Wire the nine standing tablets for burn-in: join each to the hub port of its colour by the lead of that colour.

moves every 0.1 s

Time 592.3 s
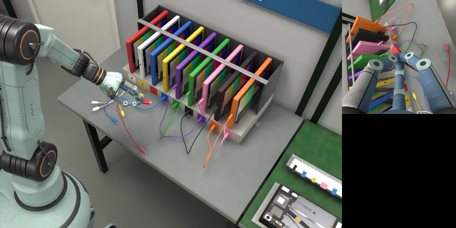C552 R472737452579560488440580508000t500495649i506504649m495505649e410630407

hold
hold
hold
hold
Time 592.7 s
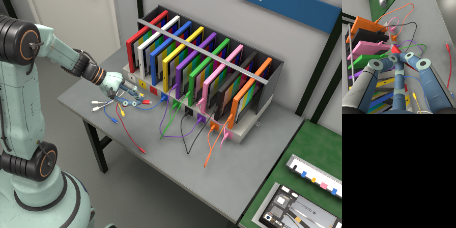C552 R472737452579560488440580508000t500495649i506504649m495505649e410630407

hold
hold
hold
hold
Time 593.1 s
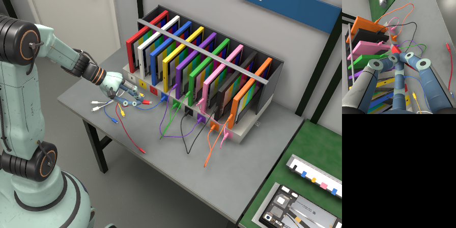C552 R472737452579560488440580508000t500495649i506504649m495505649e410630407

hold
hold
hold
hold
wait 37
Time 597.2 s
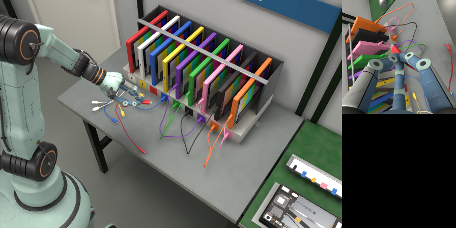C552 R472737452579560488440580508000t500495649i506504649m495505649e410630407

R508501497
R516503494500499499500
R526506490
R535507486500499499500
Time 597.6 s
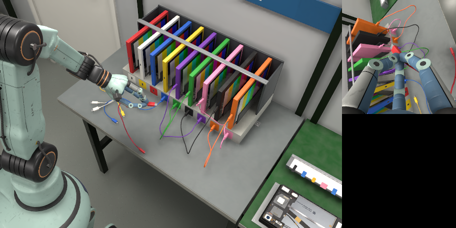C552 R479738449580560489441580507000t500495649i506504649m495505649e412631407

R539507485500499499500
R537507485500499499500
R530506488500499499500
R520504492500499499500
